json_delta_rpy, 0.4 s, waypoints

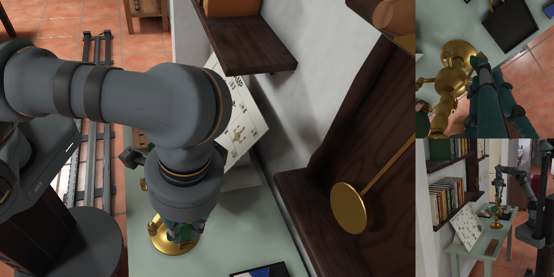R 550 -80 251, -1 1 -100, 52 -86 -1, 24. Base. Camera 617 -273 726, -13 65 -75, 97 25 5

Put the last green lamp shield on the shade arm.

{"arm": {"position": {"x": -29.2, "y": -19.1, "z": 63.1}, "rotation": {"roll": 0.0, "pitch": -0.1, "yaw": 0.5}, "grip": 0.50}}
